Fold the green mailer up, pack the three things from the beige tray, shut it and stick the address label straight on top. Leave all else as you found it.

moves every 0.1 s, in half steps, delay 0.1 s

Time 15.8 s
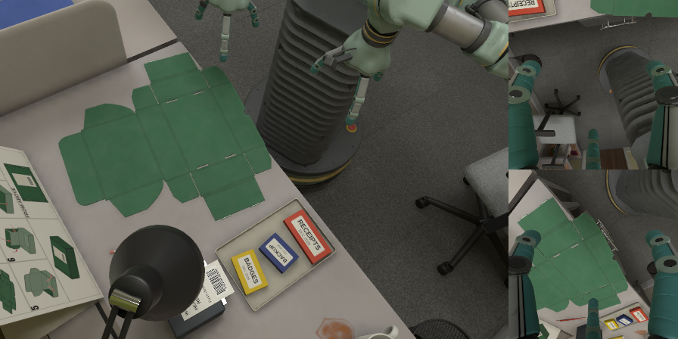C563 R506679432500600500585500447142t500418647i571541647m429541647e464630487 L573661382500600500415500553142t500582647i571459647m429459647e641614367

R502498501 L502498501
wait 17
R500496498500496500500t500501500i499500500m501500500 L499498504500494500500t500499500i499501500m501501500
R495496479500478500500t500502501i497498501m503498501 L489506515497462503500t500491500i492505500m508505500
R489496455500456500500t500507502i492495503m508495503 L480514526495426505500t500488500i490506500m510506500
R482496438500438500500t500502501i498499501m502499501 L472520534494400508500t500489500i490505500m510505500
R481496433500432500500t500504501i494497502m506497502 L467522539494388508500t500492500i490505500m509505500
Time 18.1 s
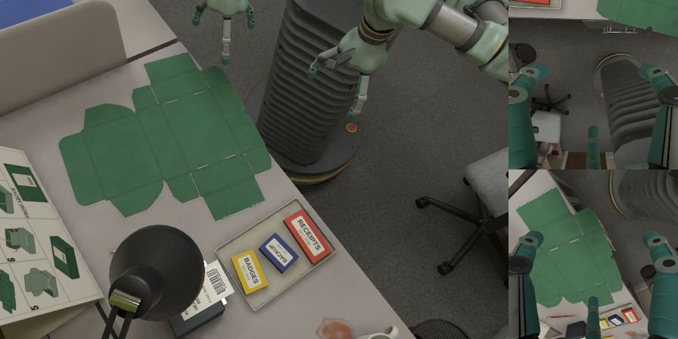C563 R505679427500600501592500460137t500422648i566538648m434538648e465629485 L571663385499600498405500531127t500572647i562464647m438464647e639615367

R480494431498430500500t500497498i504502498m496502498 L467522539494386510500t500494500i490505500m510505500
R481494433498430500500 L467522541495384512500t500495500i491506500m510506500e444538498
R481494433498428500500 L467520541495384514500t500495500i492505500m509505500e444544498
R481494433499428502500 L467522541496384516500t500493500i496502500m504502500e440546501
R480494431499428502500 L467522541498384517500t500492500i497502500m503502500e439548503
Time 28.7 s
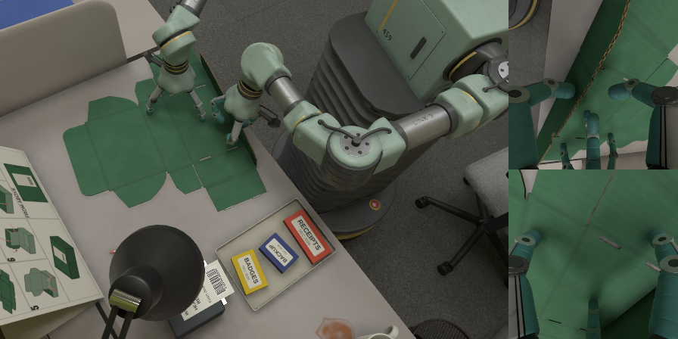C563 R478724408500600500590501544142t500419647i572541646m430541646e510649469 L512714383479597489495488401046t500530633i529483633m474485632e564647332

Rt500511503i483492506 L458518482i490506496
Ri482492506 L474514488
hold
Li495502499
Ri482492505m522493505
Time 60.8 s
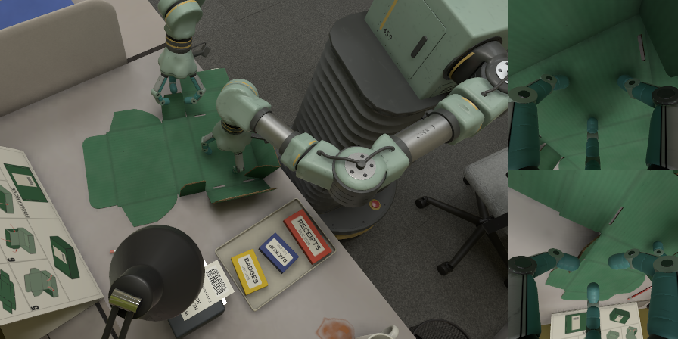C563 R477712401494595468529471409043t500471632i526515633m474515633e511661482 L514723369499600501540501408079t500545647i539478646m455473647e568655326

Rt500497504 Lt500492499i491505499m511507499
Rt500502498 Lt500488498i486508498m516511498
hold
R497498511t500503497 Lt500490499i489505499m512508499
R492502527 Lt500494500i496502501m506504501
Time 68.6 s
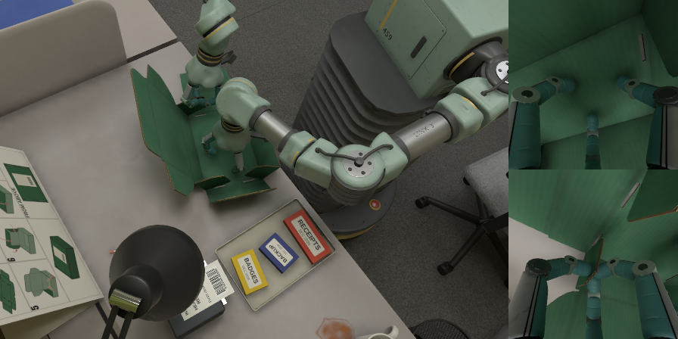C563 R490712400484598485529490405003t500489632i506505630m493505631e510657479 L513724370500600498540499409064t500544646i532483644m466479645e568655327

R470462489t500499500i501500499m499500499
R484448494500498498500t500496500i503502500m497502500
R497454505496486499500t500486500i513507501m488506501 L506536499
R506472515489474497500t500483501i517509502m484509502 L506534499
R509490527484464496500i515507502m486507502
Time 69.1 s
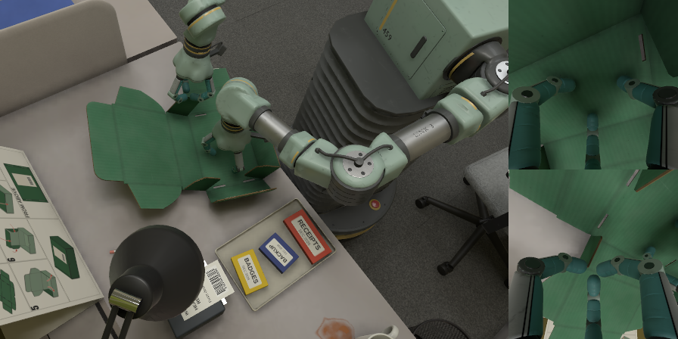C563 R485704399487598483532488406020t500479632i513509630m486509631e510652476 L514724369499600499540499409064t500544646i532483644m466479645e568655327

R512496530483460496500t500495500
R512498530483458496500
R514498530481458499500
R512498530481460499500
R512498530480460501500
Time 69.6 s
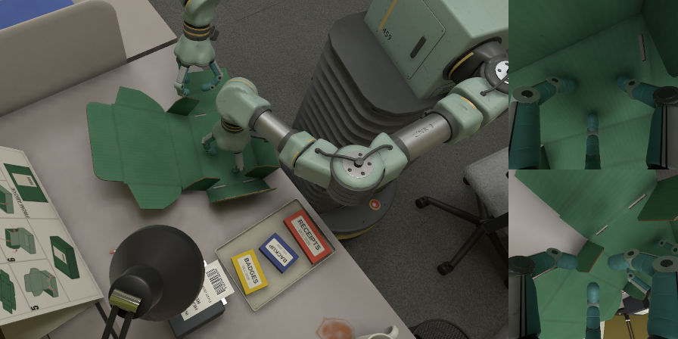C563 R488703405496595468557476422043t500470632i525514632m475515633e511655488 L513724370500600499540499409064t500544646i532483644m466479645e568655326

R512496530480460501500
R514498530478460504500
R513498528478462504500i501501500
R513500528477462506500
R511498528477464506500
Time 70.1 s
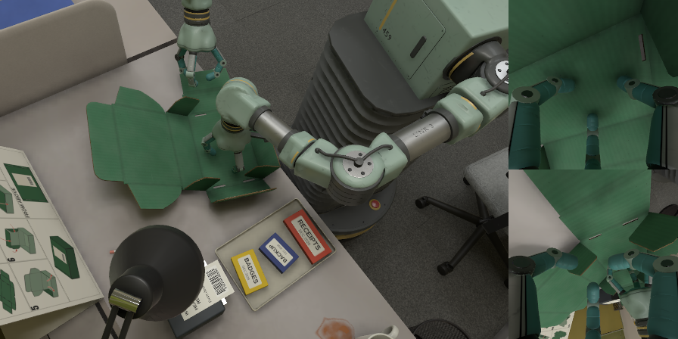C563 R491703411506589454577467445043t500470632i526515632m475515633e514659500 L513724370500600498540499409064t500544646i532483644m466479645e568655326

R512498530475464506500
R512498530475464508500
R513498528473464509500
R513498528474466511500
R511498526474468511500
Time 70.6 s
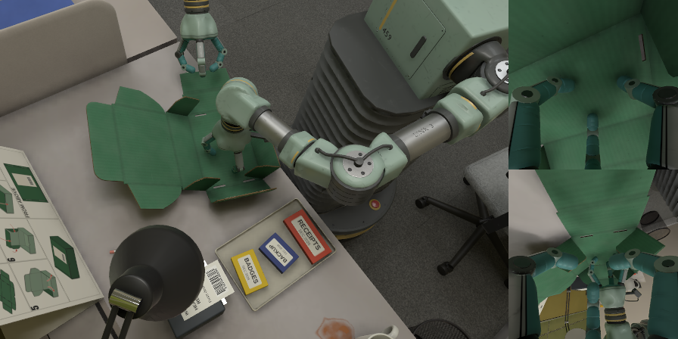C563 R494702417515580442590464474043t500470632i526515632m475515633e519663511 L513724370500600498540499409064t500544646i532483644m466479645e568655326

R507498519482478509500
R504498509
hold
hold
hold
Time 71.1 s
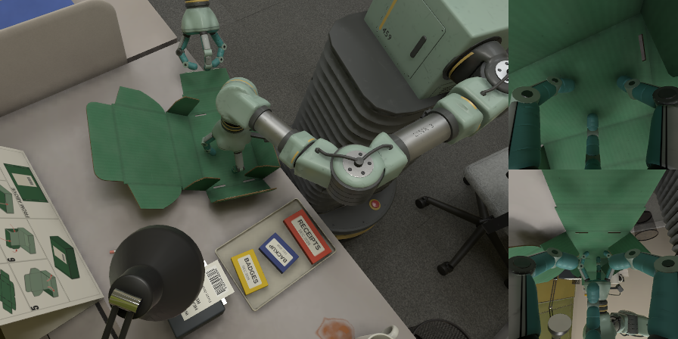C563 R495702420519574436594467489044t500470632i526515632m475515633e522665516 L513724370500600498540499409064t500544646i532483644m466479645e568655326

hold
hold
R501500496
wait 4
Rt500496502i503501502m496502502
Rt500481508i519511510m481511510
Rt500450508i545526510m455526510
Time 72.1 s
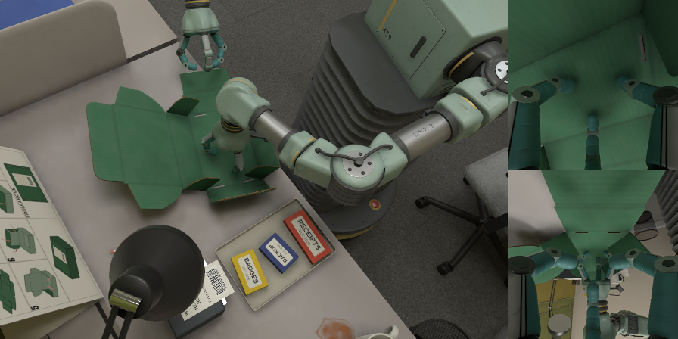C563 R495702420519574436594467489048t500468634i528516634m472516634e522665516 L513724370500600498540499409064t500544646i532483644m466479645e568655326

Rt500437497i560534496m440535496
Rt500445488i550529486m449530486
Rt500470487m471517484
Rt500486491
Rt500494496
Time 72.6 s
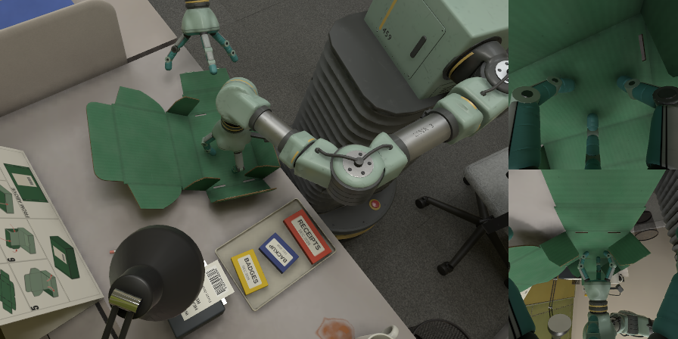C563 R495702420519574436594467489142t500395630i593554631m405555630e522665516 L513724370500600498540499409064t500544646i532483644m466479645e568655326

hold
R499502488497496497500
R497508472490490492500
R494514454484486487500
R492518446480484487500
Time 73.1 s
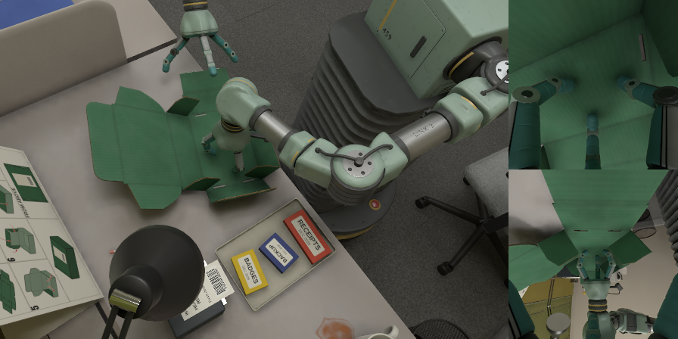C563 R495703417522572434593464493142t500391627i595555629m408553633e521666514 L513724370500600498540499409064t500544646i532483644m466479645e568655326

R491522442480486485500
R493528442480486485500
R496536443480488485500
R498542445479490483500
R501538446477492483500
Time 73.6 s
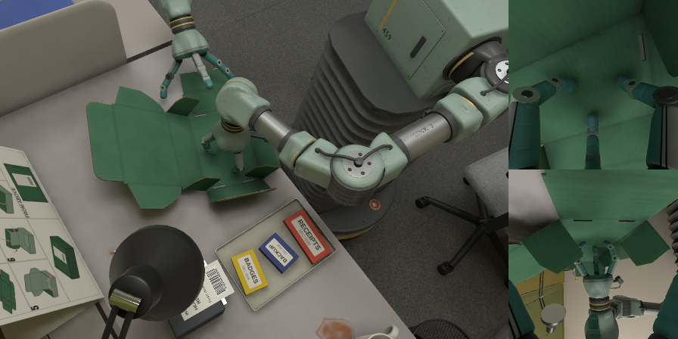C563 R494708405537558428588454508142t500391627i595555629m408553633e519673502 L513724370500600498540499409064t500544646i532483644m466479645e568655326

R506524445478492485500
R518508456476492494500
R534492481477494506500
R546486503479496516500
R551484514483500523500
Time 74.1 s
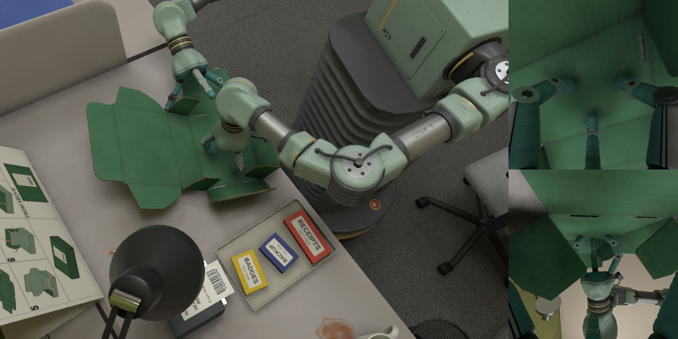C563 R498711397544543422585452521142t500390627i595555629m408553633e519681493 L513724370500600499540499409064t500544646i532483644m466479645e568655326

R552490511487502522500
R551496507490506519500
R546500503493508514500t500501500
R541504498496512507500
R531506492497514503500
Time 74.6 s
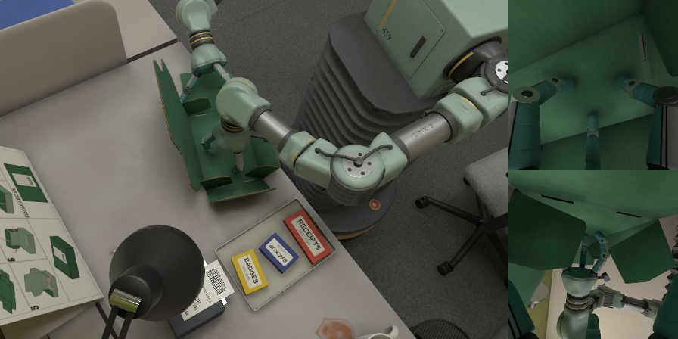C563 R507709399535542417592467522142t500391627i595555629m408553633e525685506 L513724370500600498540499409064t500544646i532483644m466479645e568655326

R520504489498516499500t500501500
R513504484497518497500
R508502483497518497500
R504500484499516494500t500502502i499499501m498501497
R499496490500512492500t500505504i495497504m502499501
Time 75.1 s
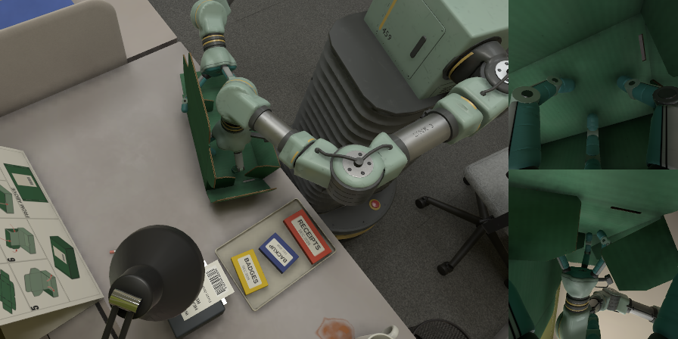C563 R510710397524541412594469511142t500392627i595555629m408553633e529688510 L513724370500600498540499409064t500544646i532483644m466479645e568655326

R494492491503508489500t500511508i488493510m509495506
R488492495505506486500t500518512i478488515m518489511
R486490495504504484500t500523513i471484517m525485512
R488490493504502483500t500514508i483492510m513492505
R490490492504502483500t500521512i482491507m515492502
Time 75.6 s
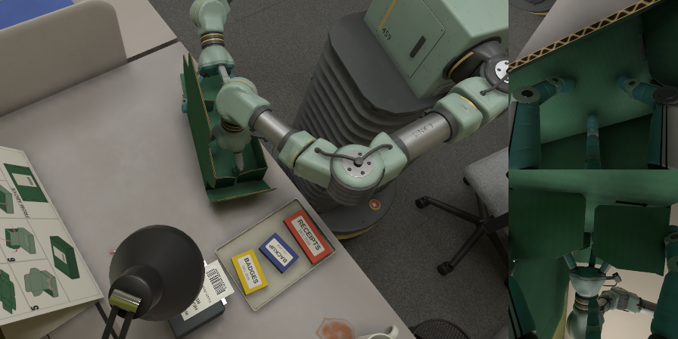C563 R507708397522541411593463506142t500401634i579545642m431539648e528688510 L513724370500600498540499409064t500544646i532483644m466479645e568655326

R490490494504502484500t500516510i491495504m502499499
R490492494503502487500t500507504i496497502m499500499
R493494496501500489500t500498497i501499501m495503500
R495496495502498491500t500506503i488492506m512493502
R495496497501496496500t500517508i471484510m529484502
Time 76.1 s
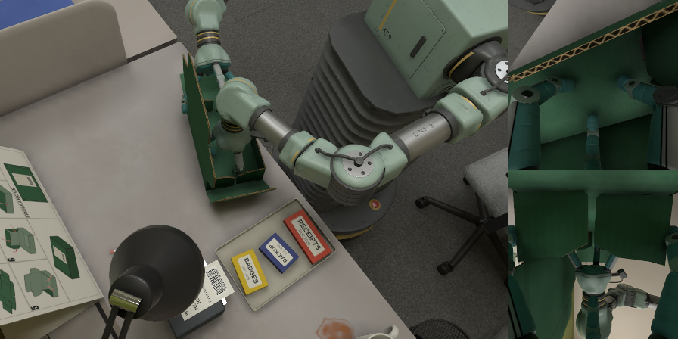C563 R505707397524540412590456504142t500403635i582547639m434538648e527687509 L513724370500600498540499409064t500544646i532483644m466479645e568655326

Rt500527512i458478512m540477499
Rm530483497 L506534499
Rt500521509i469479510m512493499
Rt500514506i480482509m492505502
Rt500509504i488486507m480511503
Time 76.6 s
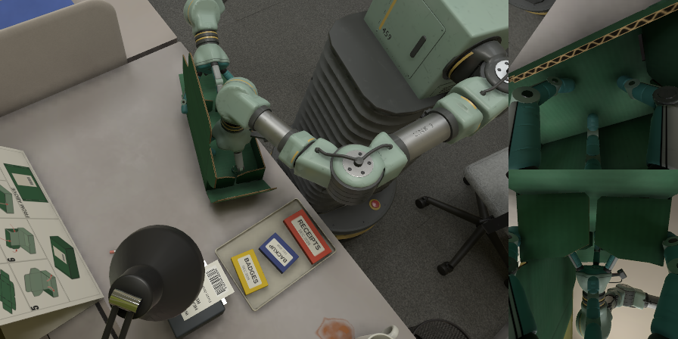C563 R505707397524541412590457505127t500406639i575548641m473515648e527687508 L513724370500600498541499409064t500544646i532483644m465479645e568655326

Rt500506503i493489505m478513501
Rt500504502i497493503m480512499 L506530499
Rt500504502i498495503m485509498 L506510499t500501501i507495503
Rt500503502i498497502m489506498 L506484499t500496496i501499495m502501495
Rt500502501m492504498 L506444499t500491492i495502488m507505488
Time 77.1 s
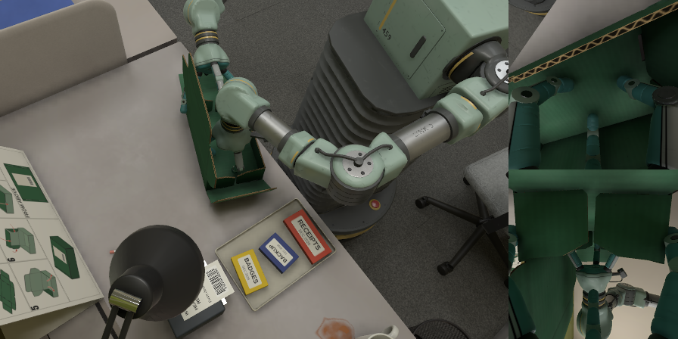C563 R505707397525540412590456505142t500403637i581547640m445532650e527686508 L513724369500600499540499408065t500544646i532481645m465479645e568655326

Ri496497502m494503498 L506398499t500489487
Ri498497502 L509366496503504503500t500494493i497502494m503502494
Rt500502501m497502499 L514366488505510503500t500499497i500500498m501500497
Rt500504502i496496502m501500500 L517392469512522505500
Rt500507504i491493505m506496501 L519420452517532508500t500499498m501500499
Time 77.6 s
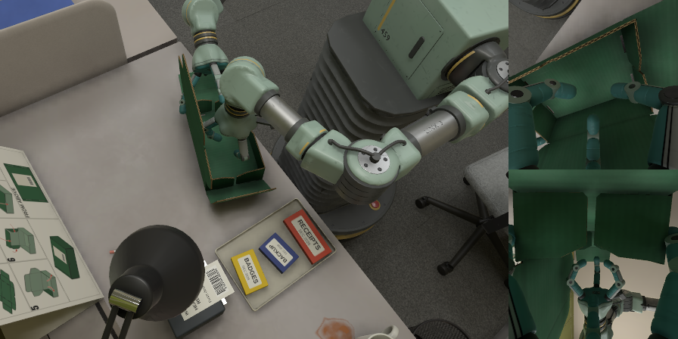C563 R505707396526540412589455505142t500401636i581548640m438536647e527686508 L514703368499600501537502407049t500533635i528484633m472484633e569643323

Rt500512506i485489507m514492502 L523448438519538512500t500497499i496503498m504503498
Rt500519509i476483510m524486502 L524460434520540513500t500492499i489507495m511507495
Rt500524509i469478510m528484500 L524468434519540516500t500500499i500500501m499500501
Rt500522509i474478509m519489500 L525470436519540516500t500502499i504498502
Rt500515506i487480507m502499500 L525470436517540516500
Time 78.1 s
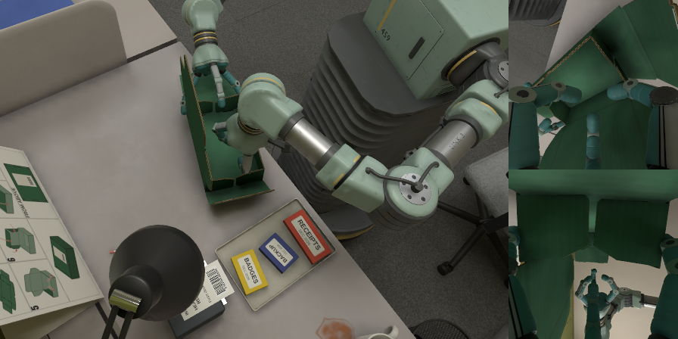C563 R505707396526541412589455505132t500406638i571550642m464521649e527686508 L519693356492598516510516402039t500530633i523487631m477487631e581639310

Rt499509504i497481505m487507501 L525470436517540518500
Rt499506502i502484503m481511500 L527474435516540521500i501499500m499499500
Rt499505503i503488502m482510500 L529480435514538521500
Rt499504503i501493502m486508499 L533488436510538522500
Rt499504502i499496502m490506498 L538496437508540523500
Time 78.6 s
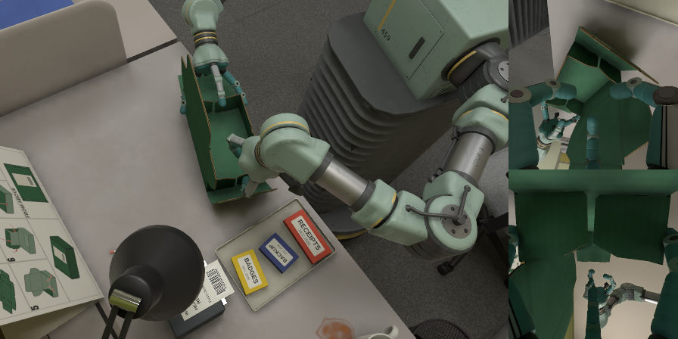C563 R505707396526541412589455505142t500403637i579546640m448529650e527686508 L524688343485594530479527406048t500532633i528484633m472484633e595640298

Rt499503502i498497502m493504498 L541500436506540525500
Rt499502501i497498502m494503498 L541504436505540526500
Rm496503499 L544506437503538526500
Rt500501500i498498501m497502499 L542508438501538527500
Ri498498501m498502499 L542516438501538529500
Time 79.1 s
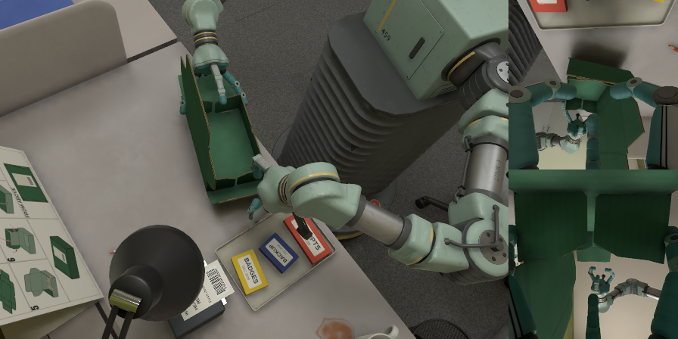C563 R505707396526541412589455505142t500402637i581547640m439535648e527686508 L532688330479590539449523417048t500532633i528484633m472484633e611644290

Rt500504503i494495504m503498501 L541532442501536527500
Rt500509505i488492507m509495502 L532566457501528520500
Rt500514507i480487509m518490503 L521598476500518515500
Rt500518507i477484509m521488501 L509622494
Rt500515507i482485508m514491501 L501620510
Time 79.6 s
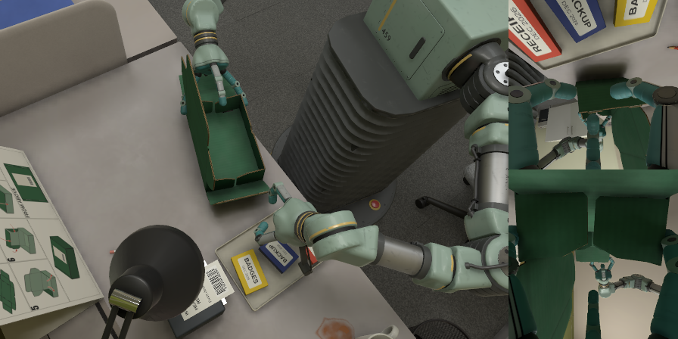C563 R505707396526541412589455505142t500404638i575548642m450529650e527686508 L538700321473586544430514430048t500532633i528484633m472484633e623650287

Rt500512505i488484506m504497500 L490580548502502501500
Rt499508504i495486505m494504500 L479528586507500502500
Rt499505503i500488503m488507500 L471486606
Rt499504502i502491501m487508499 L471468606
Rt499504502i501494501m489507498 L475466595
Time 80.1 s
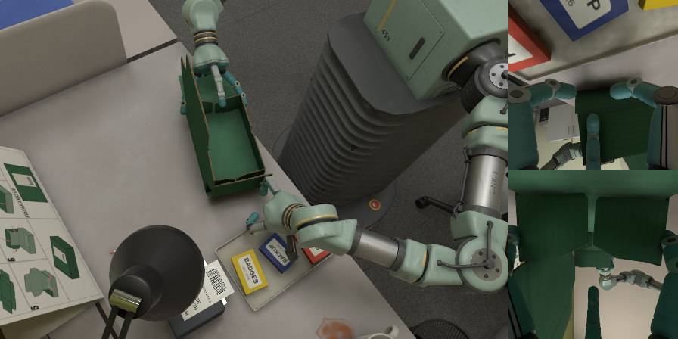C563 R505707396525541412589455505142t500403637i577547641m451528650e527686508 L534712333472584547429515431048t500532633i528484633m473484633e620659289

Rt499503501i500496501m491505498 L478470584
Rt499502501i498497502m493504499 L481480573
Rt499501501i498498502m495503499 L485488562
Rm496502499 L488498549498500499500
Rt500501501i497498502 L491508537493500498500
